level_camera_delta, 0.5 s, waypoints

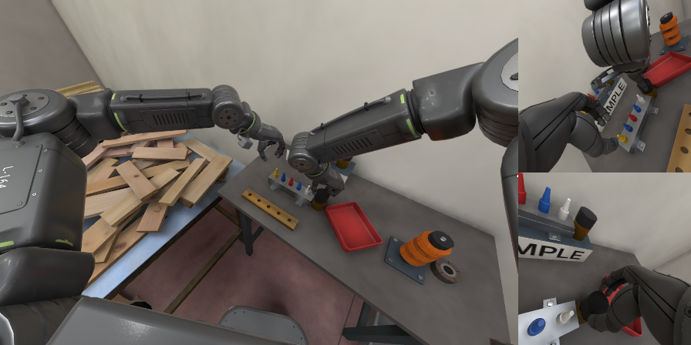R 200 433 323, 0 100 0, 100 0 6, 40, tips 13 12 104, 20 65 105, 5 65 105, -8 36 47, -18 35 42. L 36 342 386, 7 100 3, -91 8 -41, 27, tips 13 -19 104, 20 -59 105, 6 -59 105, -8 -34 56, -18 -33 50. Base. Camera 514, 0 73 68, 100 0 0

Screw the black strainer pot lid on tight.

R498499499500374501508t500496500i500505500m501504500r500498506l500499506 L500500500500500500501t500500500i500500500m500500500l501500499 B500500500
